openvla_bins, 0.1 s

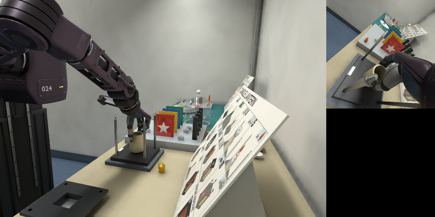R -91 94 707, -3 98 21, 45 -18 87, 41, tips 13 11 105, 20 65 105, 6 65 105, -8 36 47, -18 35 43. Base. Camera 287, 2 -98 -20

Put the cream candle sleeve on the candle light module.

128 129 129 128 128 128 84 128 128 128 128 128 128 128 128 128 128 128 128 128 128 128 128 128 128
